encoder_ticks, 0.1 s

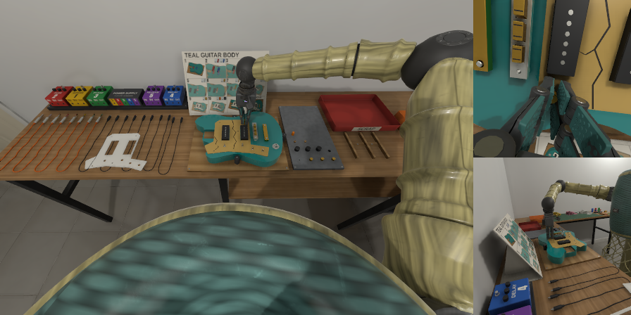R joints 104 22 69 98 -79 -73 -107, 735 41 85, 0 0 -100, 3 100 0, 8. Torso joints 648. Base. Head 7 55. Camera 122 8 635, 57 7 -82, 12 -99 0
3229,2298,2832,3159,1148,1219,834,8,648,0,0,2048,2126,2674

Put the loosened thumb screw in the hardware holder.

3222,2301,2844,3158,1143,1209,578,0,647,0,0,2048,2125,2673
